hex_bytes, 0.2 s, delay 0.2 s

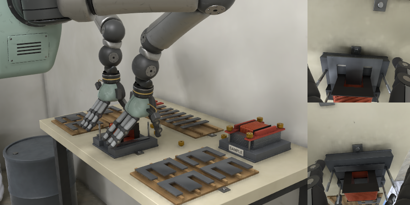R -61 423 1135, -13 97 18, -83 -1 -56, 126, tips 0 -74 145, 23 103 129, 0 100 132, -23 103 129. L -153 423 1283, -3 100 4, 83 0 56, 126, tips 0 74 144, 23 -102 129, 0 -103 129, -23 -101 130. Base. Camera 470, -1 27 96, 100 3 0

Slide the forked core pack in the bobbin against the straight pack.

80677D8098338537F400080080080080080080080080080080080080087A9B283575F7EB7F9000800800800800800800800800800800800800800800800
